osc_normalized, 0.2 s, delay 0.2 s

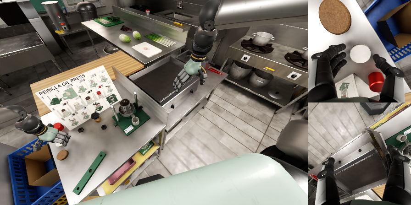R 514 -300 332, 0 0 -100, 0 100 0, 126, tips 0 -75 145, 23 74 147, 0 74 147, -23 74 147. L 518 502 25, -1 1 -100, 24 97 0, 67, tips 0 42 145, 23 -42 147, 0 -42 146, -23 -42 146. Base. Camera 130 -17 727, 61 -15 -78, -24 -97 0

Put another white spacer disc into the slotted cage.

[-0.001, -0.002, 0.000, 0.000, 0.000, 0.000, -1.00, 0.000, 0.000, 0.000, 0.000, 0.000, 0.000, 0.000, 0.000, 0.000, 0.000, 0.000, 0.000, 0.000, 0.000, 0.000, 0.000, 0.000, 0.000, 0.37, 0.000, -0.041, 0.000, 0.000, 0.046, 0.000, 0.000, 0.039, 0.000, 0.000, 0.039, 0.000, 0.000, 0.000, 0.000]
